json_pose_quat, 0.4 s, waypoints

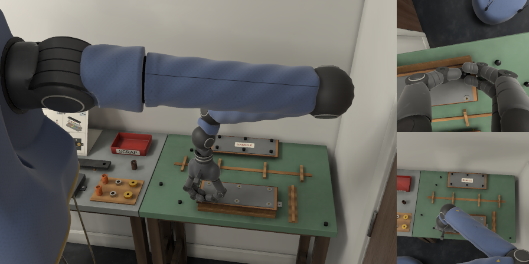R 381 -506 862, 0 0 -100, 34 94 0, 3, tips 0 -15 159, 15 8 159, -15 14 161. Base. Camera -705 -554 1909, 82 5 -57, 4 -100 -3
{"arm": {"position": [0.381, -0.506, 0.862], "rotation": [0.001, 0.174, 0.985, 0.002], "gripper": 0.003, "thumb": [0.000, -0.015, 0.159], "index": [0.015, 0.008, 0.159], "middle": [-0.015, 0.014, 0.161]}, "base": [0.000, 0.000, 0.000]}

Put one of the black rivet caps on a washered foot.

{"arm": {"position": [0.381, -0.506, 0.860], "gripper": 0.007, "thumb": [0.000, -0.018, 0.159], "index": [0.015, 0.011, 0.159], "middle": [-0.015, 0.016, 0.161]}}
